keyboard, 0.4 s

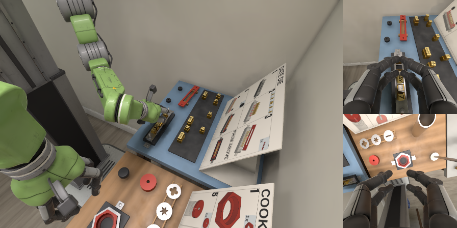R -187 374 117, 5 100 1, -64 4 -76, 30, tips 18 -23 147, 18 22 146, -18 22 146, -18 -23 147. L -34 478 467, 39 68 62, 85 0 -53, 0, tips 18 6 147, 18 -7 148, -18 -9 147, -18 9 147. Base. Camera 566, 1 72 69, 100 -2 0

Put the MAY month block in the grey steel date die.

L> d3 f3 w1 i2 q1 l1 thumb 0 -4 -1 index 0 5 -2 middle 0 4 -2 ring 0 -4 -2
